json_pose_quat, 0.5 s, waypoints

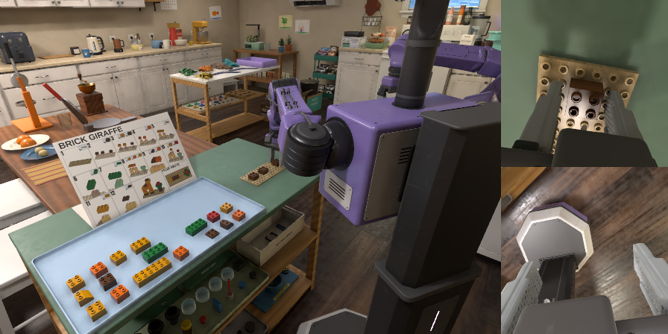R 355 -260 291, 0 0 -100, 0 -100 0, 94. L 621 64 25, 0 0 -100, -87 -50 0, 44. Base. Camera -465 564 618, 84 -29 -46, -33 -94 -2
{"right": {"position": [0.355, -0.260, 0.291], "rotation": [0.000, -1.000, 0.000, 0.000], "gripper": 0.094}, "left": {"position": [0.621, 0.064, 0.025], "rotation": [0.000, 0.866, -0.500, 0.000], "gripper": 0.044}, "base": [0.000, 0.000, 0.000]}

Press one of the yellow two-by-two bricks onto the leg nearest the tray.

{"right": {"position": [0.355, -0.259, 0.291]}, "left": {"position": [0.584, 0.109, 0.070], "rotation": [0.002, 0.865, -0.502, -0.001]}}
